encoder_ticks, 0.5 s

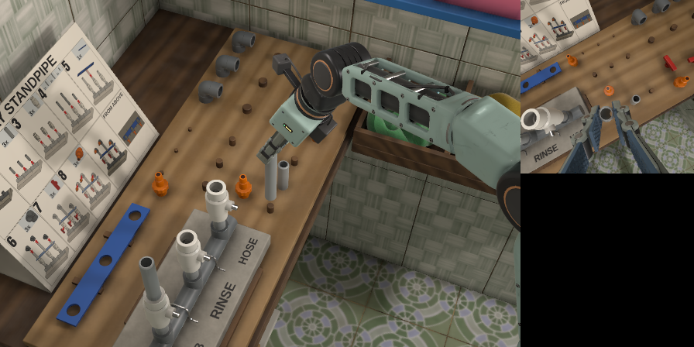R joints -4 12 -18 98 14 47 -22, 588 -85 214, 43 1 -90, 3 -100 0, 20. Torso joints 212. Base. Camera 83 552 1156, 40 -48 -78, -77 -64 0
2000,2187,1841,3161,2202,2580,1801,20,212,0,0,2048

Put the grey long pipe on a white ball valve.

1925,2087,1868,3085,2105,2738,1938,0,212,0,0,2048
